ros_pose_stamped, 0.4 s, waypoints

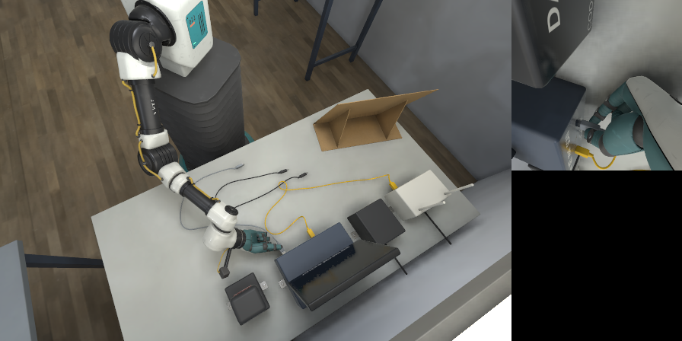R 600 -420 840, 89 46 -2, 0 -4 -100, 0, tips 16 39 124, 16 57 125, 7 45 63, -10 43 56, -22 42 51. Base. Camera 560 -522 1682, -18 34 -92, 88 48 1
pose: {position: {x: 0.5999, y: -0.4195, z: 0.8404}, orientation: {x: -0.616, y: 0.359, z: -0.375, w: 0.593}}
gripper: {position: 0.0000}
thumb: {thumb_x: 0.0158, thumb_y: 0.0386, thumb_z: 0.1244}
index: {index_x: 0.0160, index_y: 0.0571, index_z: 0.1255}
middle: {middle_x: 0.0067, middle_y: 0.0454, middle_z: 0.0629}
ring: {ring_x: -0.0099, ring_y: 0.0428, ring_z: 0.0560}
little: {little_x: -0.0223, little_y: 0.0417, little_z: 0.0507}
base: {forward: 0.0000, left: 0.0000, turn_left: 0.000}

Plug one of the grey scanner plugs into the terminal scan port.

pose: {position: {x: 0.6061, y: -0.4219, z: 0.8430}, orientation: {x: -0.615, y: 0.359, z: -0.376, w: 0.593}}
thumb: {thumb_x: 0.0209, thumb_y: 0.0676, thumb_z: 0.1104}
index: {index_x: 0.0220, index_y: 0.0281, index_z: 0.1104}
middle: {middle_x: 0.0067, middle_y: 0.0454, middle_z: 0.0623}
ring: {ring_x: -0.0102, ring_y: 0.0422, ring_z: 0.0563}
little: {little_x: -0.0212, little_y: 0.0413, little_z: 0.0513}
base: {forward: 0.0001, left: 0.0000, turn_left: 0.000}
